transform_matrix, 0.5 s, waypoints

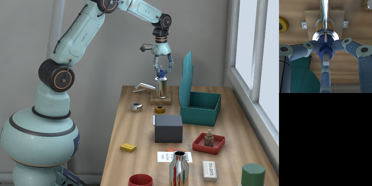R 431 295 156, 1 2 -100, 58 82 2, 27, tips 0 -21 144, 19 12 145, -19 11 145. Base. Camera 225 -1808 749, 5 95 -32, 100 -5 0
matrix: -0.816 0.577 0.015 0.431 0.578 0.816 0.018 0.295 -0.001 0.024 -1.000 0.156; gripper: 0.027; thumb: 0.000 -0.021 0.144; index: 0.019 0.012 0.145; middle: -0.019 0.011 0.145
base: 0.000 0.000 0.000

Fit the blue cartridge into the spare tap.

matrix: -0.817 0.577 0.014 0.431 0.577 0.816 0.018 0.295 -0.001 0.023 -1.000 0.138; gripper: 0.030; thumb: 0.000 0.014 0.120; index: -0.025 -0.013 0.103; middle: 0.024 -0.014 0.104
